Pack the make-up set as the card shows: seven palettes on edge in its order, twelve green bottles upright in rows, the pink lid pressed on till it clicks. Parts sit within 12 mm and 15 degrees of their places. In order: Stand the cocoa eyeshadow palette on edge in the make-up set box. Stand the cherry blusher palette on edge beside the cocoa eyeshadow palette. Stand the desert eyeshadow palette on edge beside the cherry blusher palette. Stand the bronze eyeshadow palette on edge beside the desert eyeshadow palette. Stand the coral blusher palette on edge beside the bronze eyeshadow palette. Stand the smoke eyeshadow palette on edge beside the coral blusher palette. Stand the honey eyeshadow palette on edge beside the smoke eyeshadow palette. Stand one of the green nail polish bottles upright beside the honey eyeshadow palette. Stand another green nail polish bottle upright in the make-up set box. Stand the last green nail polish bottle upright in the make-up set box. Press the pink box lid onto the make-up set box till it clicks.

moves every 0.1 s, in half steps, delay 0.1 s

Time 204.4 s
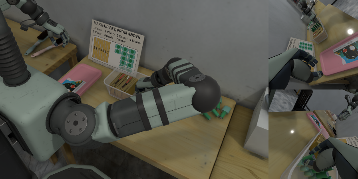C545 R506683418494600503411493546010t513523604i513554606m505537554r492536548e539603346 L414657475500600500401500512023t512478604i518443605m504443606r489443602e331612451

Rt499500500m500498504r500498505
Rt499500500m500498504r500498505
R499494498m500499503r500499504
R499474498m500500502
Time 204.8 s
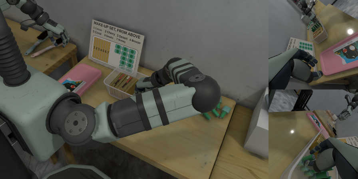C545 R506683418494600503411493546011t513522604i513557606m505535559r492534553e539603346 L414657475500600500401500512023t512478604i518443605m504443606r489443602e331612451

R503454497500506500500r500500502
R516448494498530506500m500501501
R533454489498552512500m500501501
R560472482500562515500m500501501
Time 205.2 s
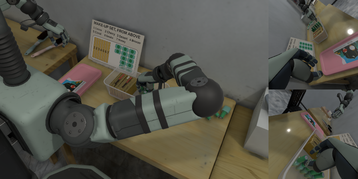C545 R508674418491600503419491559012t513522604i513557606m505535560r492534555e539601341 L413657475500600500401500512023t512478604i518443605m504443606r489443602e331612451

R580490478500562515500m500501501
R591500475498562514500m500501501
R595504476498564514500m500501501
R595504474498564514500
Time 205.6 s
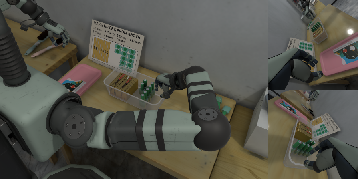C545 R526672413483598508457485589012t513522604i513557606m506536561r492534555e539607324 L414657475500600500401500512023t512478604i518443605m504443606r489443602e331612451

R594504474498562512500
R593504476498562512500
R593504476498564514500
R593504476498564514500
